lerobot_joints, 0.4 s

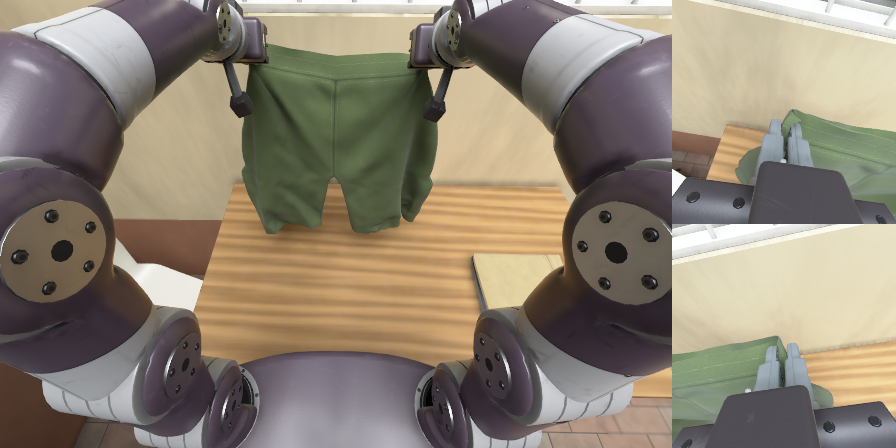R joints -7 7 -13 101 -12 28 14, 559 -151 1370, 84 0 -54, 1 -100 0, 9. L joints -6 6 -11 99 -13 29 14, 557 157 1377, 85 1 -53, 1 -100 -1, 8. Torso joints 738. Base. Camera 16 1 1605, 60 1 -80, 1 -100 0
{"right_j1.pos": -6.7, "right_j2.pos": 7.3, "right_j3.pos": -12.9, "right_j4.pos": 100.6, "right_j5.pos": -11.5, "right_j6.pos": 28.1, "right_j7.pos": 13.7, "right_grip.pos": 9, "left_j1.pos": -6.5, "left_j2.pos": 6.0, "left_j3.pos": -11.3, "left_j4.pos": 98.9, "left_j5.pos": -12.7, "left_j6.pos": 29.4, "left_j7.pos": 14.3, "left_grip.pos": 8, "t1.pos": 737.5, "forward.pos": 0.0, "left.pos": 0.0, "turn_left.pos": 0.0}

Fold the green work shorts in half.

{"right_j1.pos": -6.7, "right_j2.pos": 7.2, "right_j3.pos": -12.9, "right_j4.pos": 100.6, "right_j5.pos": -11.6, "right_j6.pos": 28.1, "right_j7.pos": 13.7, "right_grip.pos": 6, "left_j1.pos": -6.5, "left_j2.pos": 6.0, "left_j3.pos": -11.3, "left_j4.pos": 98.9, "left_j5.pos": -12.8, "left_j6.pos": 29.4, "left_j7.pos": 14.3, "left_grip.pos": 5, "t1.pos": 737.6, "forward.pos": 0.1, "left.pos": 0.0, "turn_left.pos": 0.0}
